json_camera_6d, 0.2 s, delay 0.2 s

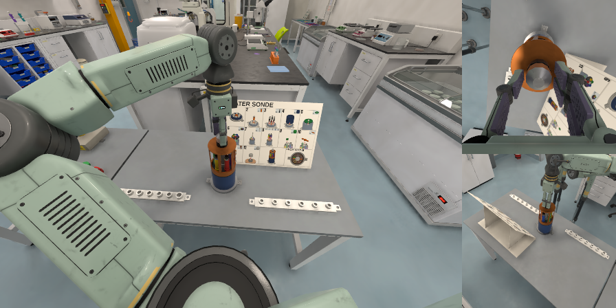R -31 -62 507, 0 71 71, -20 -69 69, 47. Base. Camera 581, 0 -71 -71
{"arm": {"position": [-0.031, -0.062, 0.507], "rotation": [-0.980, 0.140, -0.141, -0.198, -0.694, 0.692], "gripper": 0.047}, "base": [0.000, 0.000, 0.000]}

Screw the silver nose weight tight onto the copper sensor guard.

{"arm": {"position": [-0.031, -0.062, 0.507], "rotation": [-0.961, 0.195, -0.196, -0.276, -0.681, 0.679], "gripper": 0.047}, "base": [0.000, 0.000, 0.000]}
